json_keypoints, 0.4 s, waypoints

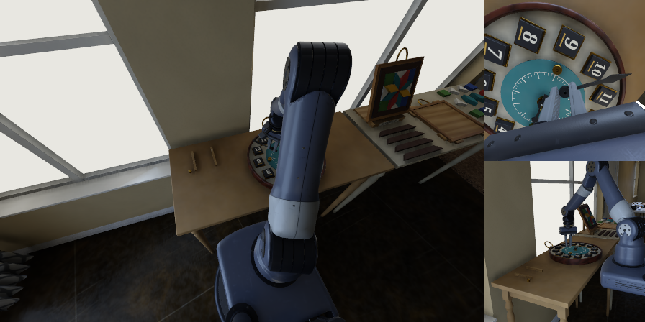R 476 -166 98, 0 1 -100, 76 65 1, 18. Base. Camera 10 131 734, 56 -18 -81, -30 -95 0
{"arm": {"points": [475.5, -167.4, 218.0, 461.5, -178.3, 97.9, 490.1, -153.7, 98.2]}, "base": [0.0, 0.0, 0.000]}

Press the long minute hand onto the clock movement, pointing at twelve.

{"arm": {"points": [453.7, -231.3, 212.7, 444.4, -231.3, 92.7, 464.4, -230.3, 92.8]}, "base": [0.0, -0.1, 0.000]}
